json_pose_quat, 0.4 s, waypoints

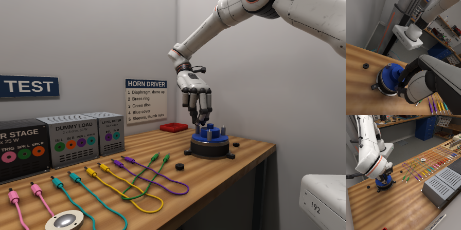R 356 -470 916, 1 0 -100, -43 90 0, 17, tips 21 47 176, 33 86 177, 9 85 177, -14 58 81, -30 58 74. Base. Camera 422 260 1038, 4 -99 -14, -100 -4 0
{"arm": {"position": [0.356, -0.470, 0.916], "rotation": [0.007, -0.219, 0.976, 0.000], "gripper": 0.017, "thumb": [0.021, 0.047, 0.176], "index": [0.033, 0.086, 0.177], "middle": [0.009, 0.085, 0.177], "ring": [-0.014, 0.058, 0.081], "little": [-0.030, 0.058, 0.074]}, "base": [0.000, 0.000, 0.000]}

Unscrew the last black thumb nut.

{"arm": {"position": [0.356, -0.469, 0.917], "rotation": [-0.001, -0.625, 0.781, 0.003], "gripper": 0.002, "thumb": [0.022, 0.060, 0.172], "index": [0.032, 0.081, 0.176], "middle": [0.009, 0.081, 0.175], "ring": [-0.014, 0.059, 0.080], "little": [-0.031, 0.059, 0.072]}}
